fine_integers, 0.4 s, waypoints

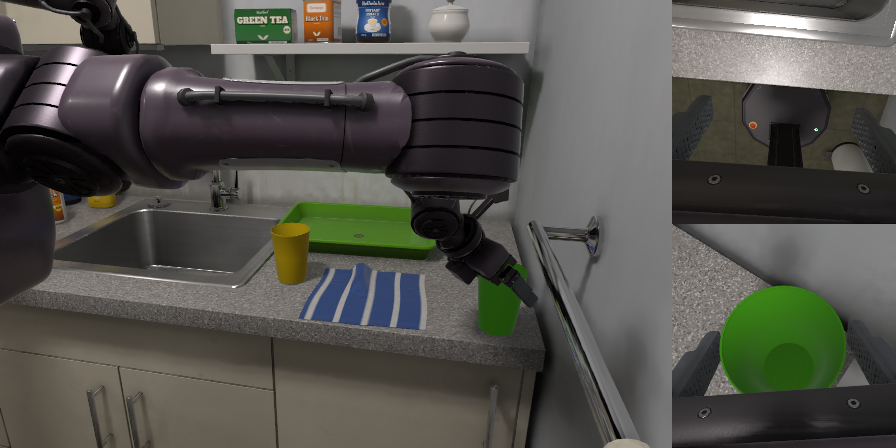R 484 -624 78, 45 -55 -71, -77 -63 0, 98. L 497 52 253, 0 0 -100, 0 -100 0, 110. Camera -291 -531 441, 92 22 -33, 23 -97 0
48445,-62439,7844,23833,-11266,9839,9800,49730,5183,25311,-31390,7,19,11000

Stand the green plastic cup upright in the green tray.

48422,-62429,7903,23793,-11239,9853,9202,49708,5195,25312,-31397,-1,-2,11000
